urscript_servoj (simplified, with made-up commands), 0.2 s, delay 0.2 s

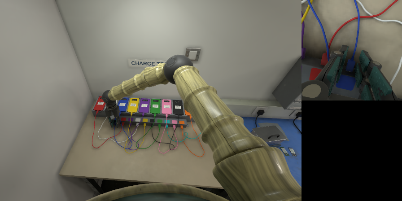R joints 91 3 49 71 -65 -54 72, 780 109 841, -11 3 -99, 27 96 -1, 27. Torso joints 823. Base. Camera 130 -16 1675, 70 -14 -70, -19 -98 0
servoj([1.5890, 0.0475, 0.8525, 1.2308, -1.1304, -0.9467, 1.2592])
rq_move(194)
set_torso([0.823])
set_base([0.000, 0.000, 0.0000])

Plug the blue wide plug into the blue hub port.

servoj([1.5899, 0.0443, 0.8510, 1.2316, -1.1309, -0.9442, 1.2624])
set_base([0.000, 0.000, 0.0006])
